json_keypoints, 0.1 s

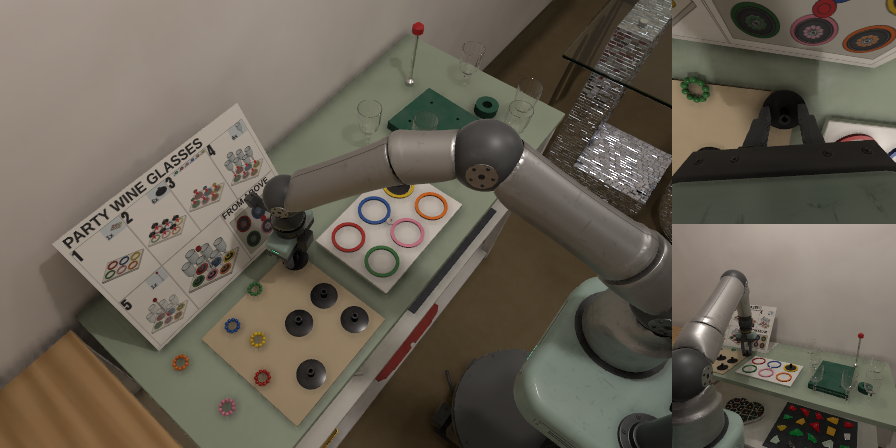R 636 242 25, 0 0 -100, 22 -97 0, 34. Camera 232 568 976, 35 -40 -85, -76 -65 -1
{"arm": {"points": [636.1, 242.0, 144.6, 630.1, 268.0, 24.5, 642.2, 215.2, 24.7]}}

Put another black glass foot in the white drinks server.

{"arm": {"points": [636.0, 241.9, 144.8, 633.1, 254.7, 24.7, 639.2, 228.2, 24.8]}}
